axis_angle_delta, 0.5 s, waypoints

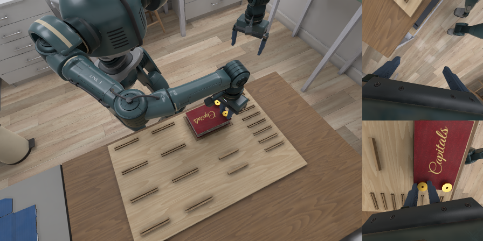R 531 -7 67, -1 -1 -100, -97 25 0, 24. L 461 300 120, 1 0 -100, -100 4 -1, 110. Base. Camera 648 -397 700, -33 37 -86, 83 56 -8

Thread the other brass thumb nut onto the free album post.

right position: 0.1 0.0 -0.3; rotation: 0.00 0.00 1.00 38.4; gripper: 3.9
left position: 0.0 0.0 0.0
base: 0.0 0.0 0.0
